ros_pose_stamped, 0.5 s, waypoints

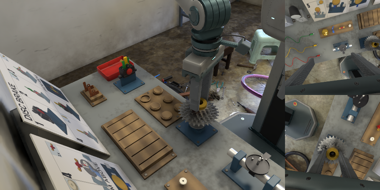R 572 59 968, 0 0 -100, 94 35 0, 42. L 589 343 1163, 0 0 -100, 0 -100 0, 128. Base. Camera 926 420 1430, -33 -68 -66, -86 50 -8
right_pose: {position: {x: 0.5716, y: 0.0591, z: 0.9677}, orientation: {x: 0.571, y: 0.821, z: 0.001, w: 0.001}}
right_gripper: {position: 0.0425}
left_pose: {position: {x: 0.5889, y: 0.3429, z: 1.1635}, orientation: {x: 1.000, y: 0.001, z: -0.001, w: 0.001}}
left_gripper: {position: 0.1280}
base: {forward: 0.0000, left: 0.0000, turn_left: 0.000}

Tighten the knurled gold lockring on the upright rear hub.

right_pose: {position: {x: 0.5720, y: 0.0596, z: 0.9676}, orientation: {x: 0.921, y: 0.390, z: 0.000, w: 0.000}}
right_gripper: {position: 0.0325}
left_pose: {position: {x: 0.5889, y: 0.3432, z: 1.1632}, orientation: {x: 1.000, y: 0.001, z: -0.001, w: 0.000}}
base: {forward: -0.0002, left: 0.0000, turn_left: 0.000}
